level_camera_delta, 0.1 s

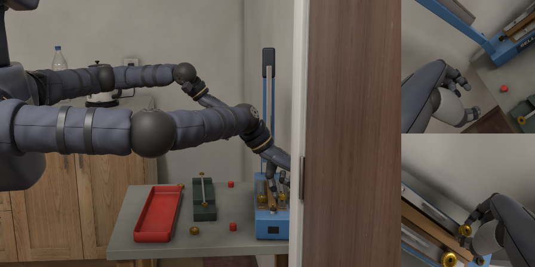R 194 441 1127, -4 100 0, 100 4 -2, 7, tips 15 32 124, 15 65 125, 7 44 63, -10 42 56, -22 41 51. L 50 372 1457, 0 100 0, -99 0 10, 19, tips 15 -23 125, 15 -70 126, 6 -43 74, -10 -41 66, -22 -39 59. Base. Camera 525, -1 24 97, 100 2 0

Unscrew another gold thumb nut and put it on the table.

R500500501500455500493t501514496i502489497m500501500r500500500l501500500 L501501501500500500501t500500500i500500500m500500500r500500499l501500500 B500500500
